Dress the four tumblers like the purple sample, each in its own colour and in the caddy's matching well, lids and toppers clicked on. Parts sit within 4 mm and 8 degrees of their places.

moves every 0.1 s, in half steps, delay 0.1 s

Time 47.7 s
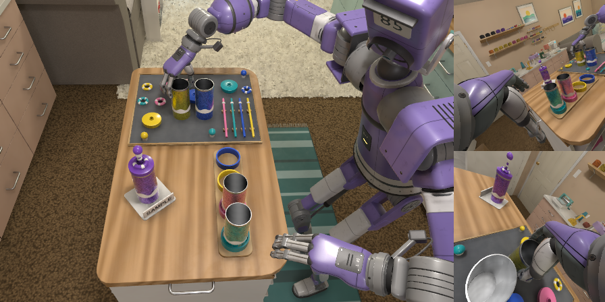C550 R467683469500600500420500440060t515508624i524585626m506582626r490540566e547635526 L542658319471591531589537472096t515512623i521394624m504394625r487393622e625677305

Ri500496500
Ri500496500
Ri500495500
Ri500500499m500499500
Rt500509500i499497499m499495499r500500499
Rt500518499i499493499m499491498r500500497
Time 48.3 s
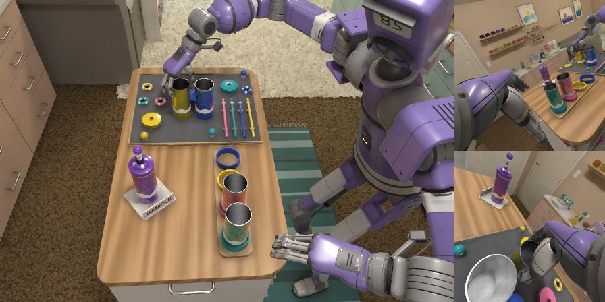C550 R467683469500600500420500440059t515507624i524581625m507582626r490540566e547635526 L542658319471591531589537472096t515512623i521394624m504394625r487393622e625677305

Rt501523497i499489499m500490497
Rm500490498r500500497
Rt501522497i499487499m500488498r500500497
R500500500
Rt501522497r500501497
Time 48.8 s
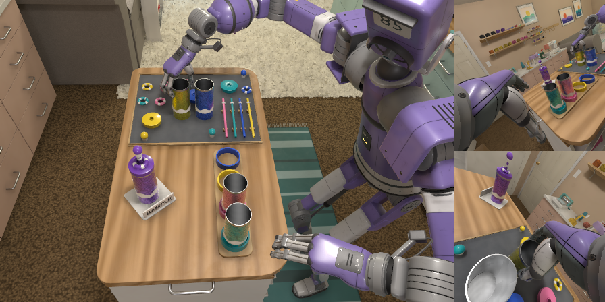C550 R467683469500600500420500440055t515510624i524579625m506580625r490540560e547635526 L542658319471591531589537472096t515512623i521394624m504394625r487393622e625677305

hold
hold
Rt501523497r500501497
R500498500
R500484500
R500462500
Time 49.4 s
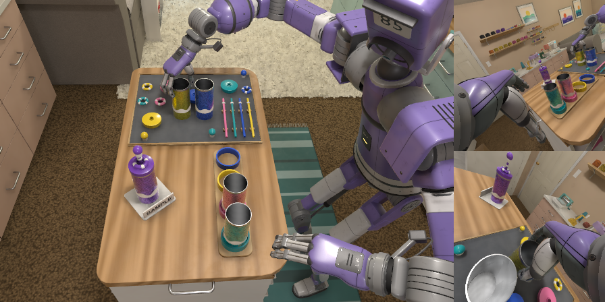C550 R467683469500600500420500440055t515510624i524579626m506580625r490542556e547635526 L542658319471591531589537472096t515512623i521394624m504394625r487393622e625677305

R500434500
R500410500
R498400499e490470493
R499392497e488466489
R501392498e483468486
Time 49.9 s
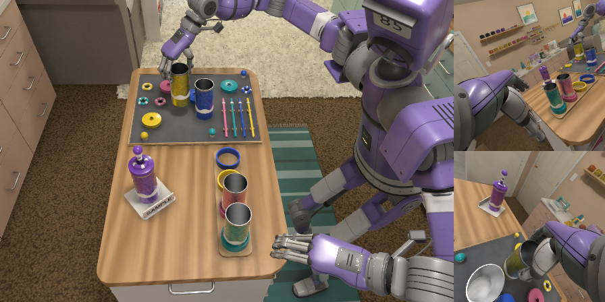C550 R467659469500600500420500440055t515510624i524579626m506580625r490542556e545629525 L542658319472591531589537472096t515512623i521394624m504394625r487393622e625677304

R504396493e482466483
R518430469501498498500
R531458439502494501500
R544502421502492501500
R547528416500494500500
